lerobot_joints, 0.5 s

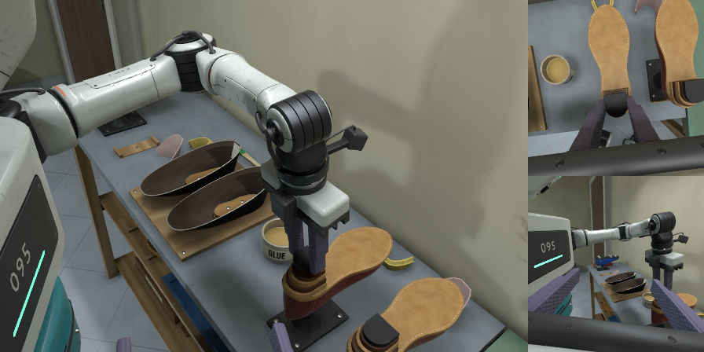R joints 22 29 3 127 -61 82 -27, 315 -71 1153, -12 99 -7, 99 11 -13, 128. L joints 97 38 -84 106 -92 99 98, 469 168 1001, 15 8 -99, 51 -86 1, 39. Torso joints 357. Camera 327 -296 1522, 12 78 -61, 99 -12 4
{"right_j1.pos": 21.6, "right_j2.pos": 29.4, "right_j3.pos": 3.5, "right_j4.pos": 127.2, "right_j5.pos": -60.7, "right_j6.pos": 82.3, "right_j7.pos": -26.9, "right_grip.pos": 100, "left_j1.pos": 96.5, "left_j2.pos": 38.0, "left_j3.pos": -84.4, "left_j4.pos": 106.0, "left_j5.pos": -92.2, "left_j6.pos": 98.9, "left_j7.pos": 98.0, "left_grip.pos": 30, "t1.pos": 357.0}

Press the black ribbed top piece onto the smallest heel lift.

{"right_j1.pos": 21.6, "right_j2.pos": 29.4, "right_j3.pos": 3.5, "right_j4.pos": 127.2, "right_j5.pos": -60.7, "right_j6.pos": 82.3, "right_j7.pos": -26.9, "right_grip.pos": 100, "left_j1.pos": 95.3, "left_j2.pos": 38.3, "left_j3.pos": -85.2, "left_j4.pos": 106.1, "left_j5.pos": -93.8, "left_j6.pos": 97.7, "left_j7.pos": 97.8, "left_grip.pos": 1, "t1.pos": 357.0}
